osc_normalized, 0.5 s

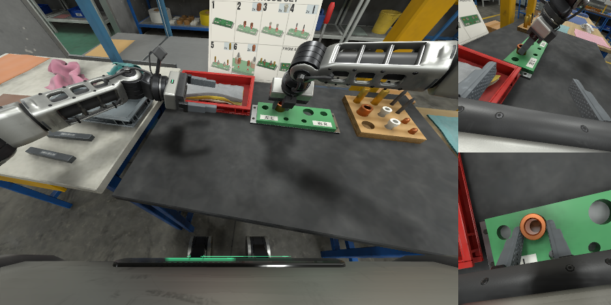R 552 -181 862, 45 -7 -89, -17 -99 -1, 35. L 503 51 938, 7 -98 -21, -100 -7 0, 110. Base. Head 0 55. Camera 112 0 1205, 57 0 -82, 0 -100 0

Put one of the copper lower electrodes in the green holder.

[0.001, -0.003, 0.032, 0.000, 0.000, 0.000, 0.51, 0.000, 0.000, 0.000, 0.000, 0.000, 0.000, -1.00, 0.000, 0.000, 0.000, 0.000, 0.000]
